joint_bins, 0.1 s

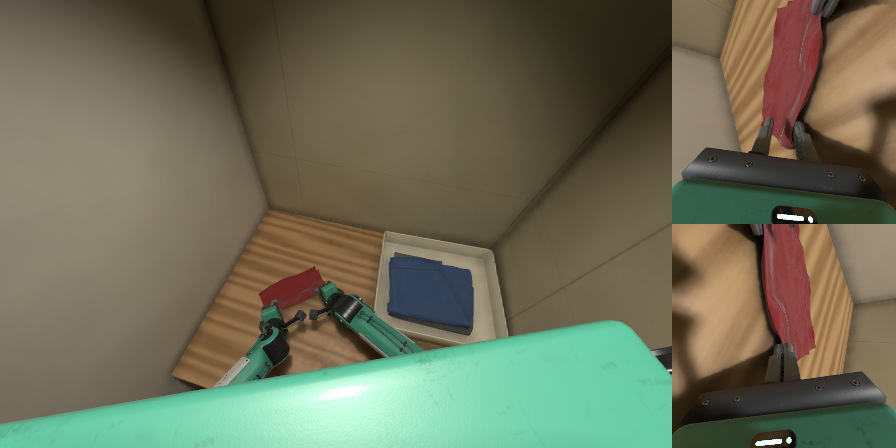R joints 2 9 -39 77 0 -23 -71, 512 -6 22, 64 41 -65, 62 21 75, 2. L joints -5 19 -44 89 -40 -48 -5, 470 146 36, 76 7 -65, -62 -22 -75, 30. Torso joints 922. Base. Head -9 52. Camera 128 -11 906, 61 -9 -79, -15 -99 0

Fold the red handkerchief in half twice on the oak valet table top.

128 128 128 128 128 128 128 7 126 130 128 134 129 125 126 69 128 128 128 128 128 128
